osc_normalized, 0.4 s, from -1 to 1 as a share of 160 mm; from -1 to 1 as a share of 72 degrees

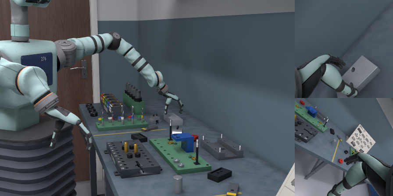R 424 -328 186, 0 0 -100, 97 26 0, 81, tips 13 -10 103, 18 89 104, 3 90 105. L 435 639 55, 0 0 -100, -81 -58 0, 68, tips 13 1 105, 20 -79 105, 5 -79 105. Base. Camera 928 -1108 500, -34 92 -20, 94 34 -1

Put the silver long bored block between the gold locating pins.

[-0.002, 0.000, 0.001, 0.000, 0.000, 0.000, -1.00, 0.000, 0.000, 0.000, 0.000, 0.000, 0.000, 0.000, 0.000, 0.000, -0.003, -0.002, -0.026, 0.000, 0.000, 0.000, -0.69, 0.000, 0.000, 0.000, 0.000, 0.000, 0.000, 0.000, 0.000, 0.000, 0.000, 0.000, 0.000]
